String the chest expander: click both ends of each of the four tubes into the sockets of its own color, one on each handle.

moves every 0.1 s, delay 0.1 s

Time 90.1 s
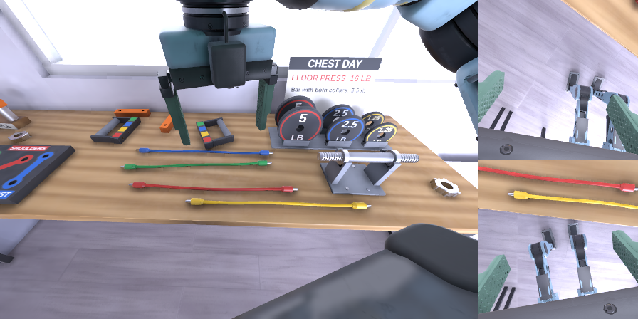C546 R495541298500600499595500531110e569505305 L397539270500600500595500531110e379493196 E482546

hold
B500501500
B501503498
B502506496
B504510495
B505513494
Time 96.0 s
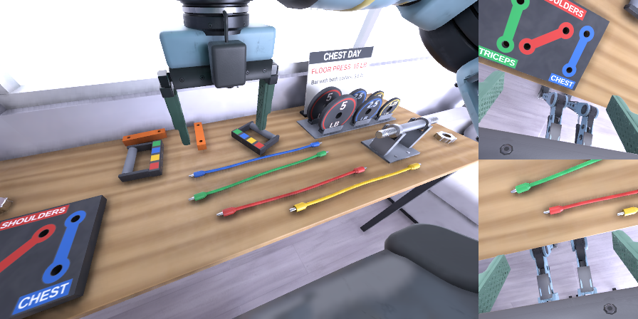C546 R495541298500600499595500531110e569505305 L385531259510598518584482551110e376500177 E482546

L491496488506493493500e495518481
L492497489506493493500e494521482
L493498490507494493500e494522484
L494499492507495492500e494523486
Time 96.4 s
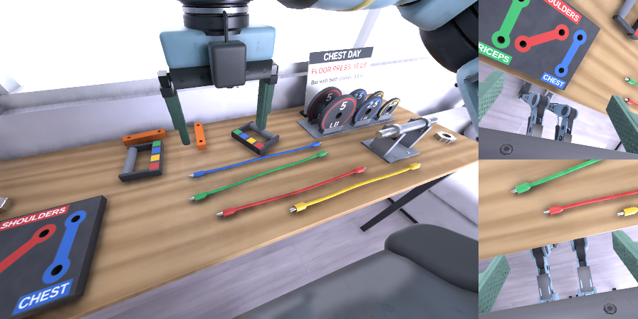C546 R495541298500600499595500531110e569505305 L381530254517594529576468557110e373509169 E482546

L496500493507495491500e494524489
L498500495506496491500e494524492
L501500497506498491500e493526496
L503500500506499491500
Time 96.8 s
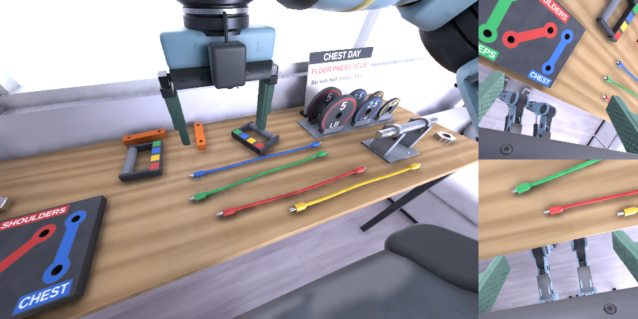C546 R495541298500600499595500531110e569505305 L380529251528587540567453558110e370520164 E482546

L504500502506499491500e493526501
L506499504506500491500e493525505
L509499506505502491500e493523508
L511500509504503492500e492523513
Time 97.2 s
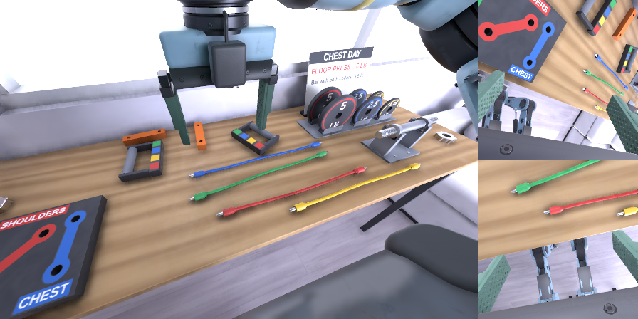C546 R495541298500600499595500531110e569505305 L382529252539579548559439553110e367531165 E482546

L513501511503504493500e493521517
L515504512502505494500e493519519
Re500501500 L517506514501506495500e494515521
L519508516499506497500e494512523
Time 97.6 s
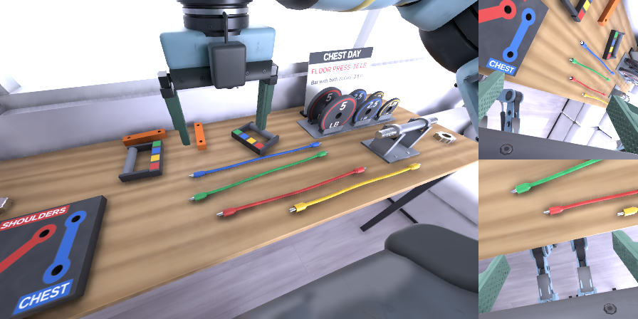C546 R495542298500600499595500531110e569505305 L388530257550572548555431547110e364541172 E482546

Re500500500 L523510518498508499500e495508527
L523512518497508501500e495505526
L522512516497508502500e497501524
Re501498499 L523513515496508503500e498498524
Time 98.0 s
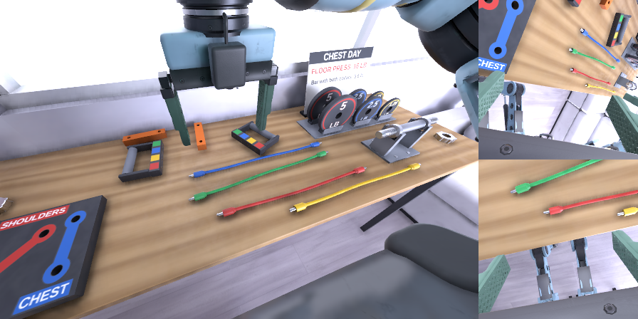C546 R495542298500600499595500531110e569505305 L397535264555574540560432543110e362544182 E482546

L522513514496507504500e498495522
L522511512496507505500e499494522
L521510511497507506500e500492522
Re500500500 L520510510497507507500e501490521
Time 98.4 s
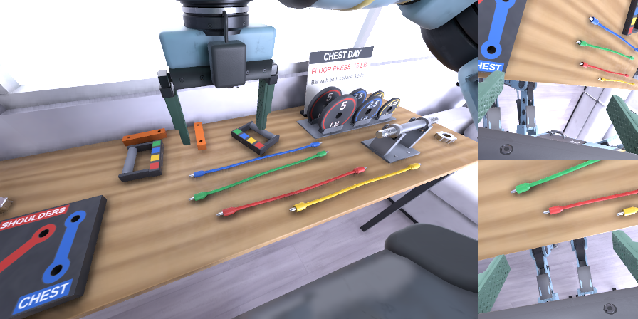C546 R495541298500600499595500531110e569505304 L407540270554579529569439539110e361542193 E482546

Re500500500 L519510508496506507500e502488519
L517508507496506507500e503487517
L515508505497505507500e504485516
L513508504497504508500e504485514
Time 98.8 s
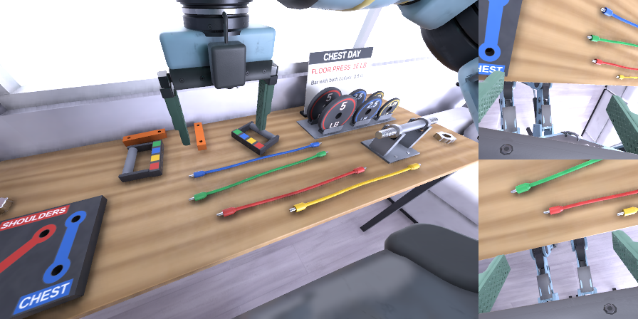C546 R495542298500600499595500531110e569505304 L415544274547586519579449535110e362537202 E482546

L511507504497504508500e504484512
L509506503497504508500e504485511
L508506502497503508500e504487510
L506506501498502508500e505486509
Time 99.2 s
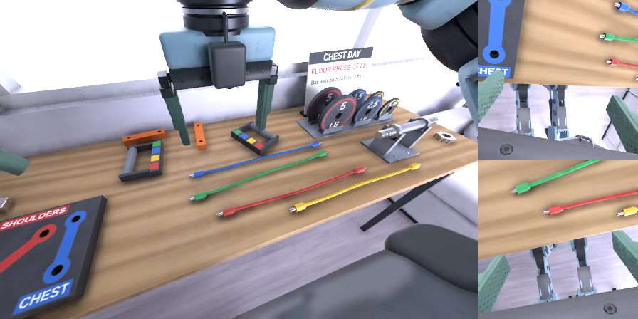C546 R495542298500600499595500531110e569505304 L419547275537592513586461532110e364531207 E482546

L504505501498502507500e504486505
L503504501498502506500e504487505
L503504501498501506500e504489505
L502503500499501505500e504490504
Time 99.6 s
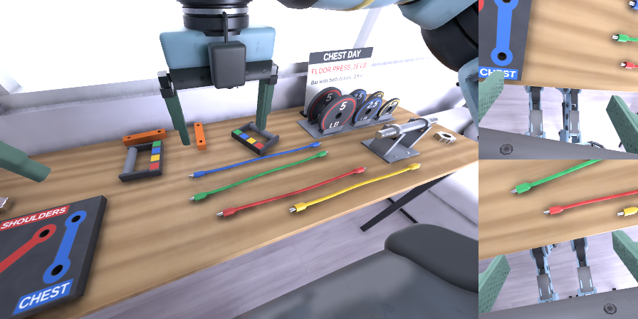C546 R495542298500600499595500531110e569505304 L421550276527596509591471531110e366525210 E482546

L501502500499501504500
L500502500499501504500e503492502
L500502500499500503500
L500500500500500502500
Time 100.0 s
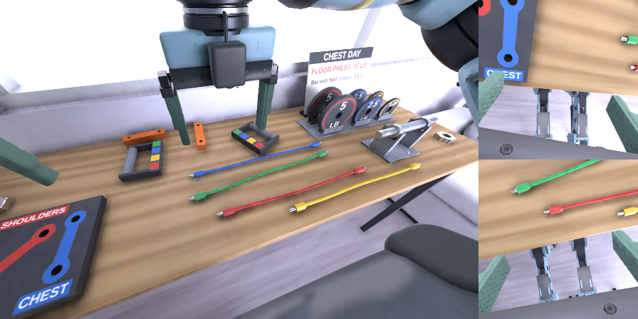C546 R495541298500600499595500531110e569504304 L422550276521598507593478530110e367520212 E482546

L500500500
hold
hold
R492500490493503506460 L500505500499500500460
R485499481484506512460 L501509500499500500460
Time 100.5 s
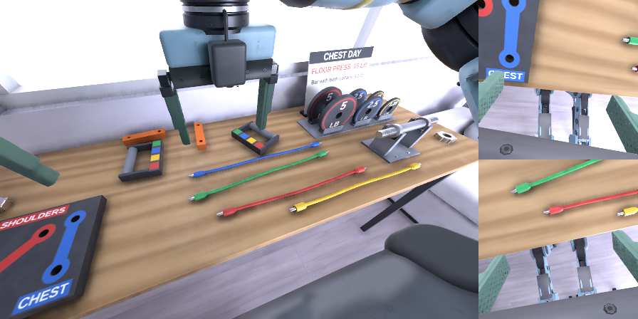C546 R495541298500600499595500531110e569504304 L422550276520598507593479531110e368520212 E482546

R484495479476511518460 L501507500500500500460
R487490482470517522460 L500503500500500500460
R493483490466522523460e540533507 L500500500500500500471
R498476499464525523474e547535502 L500500500
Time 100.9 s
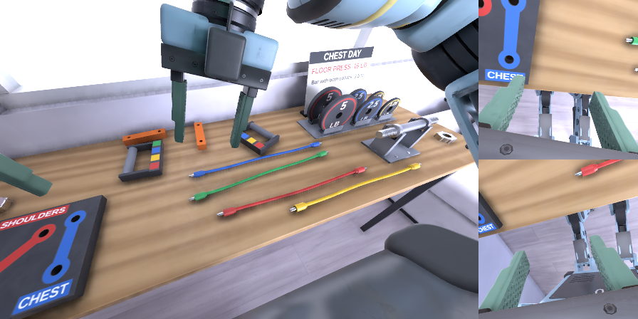C546 R489539290473591470595531510058e576514308 L422553276520598506593479531063e368521212 E482546

R504471510463528523500e551535496
R509469519463529521500
R513466527464528520500
R515465533464528519500
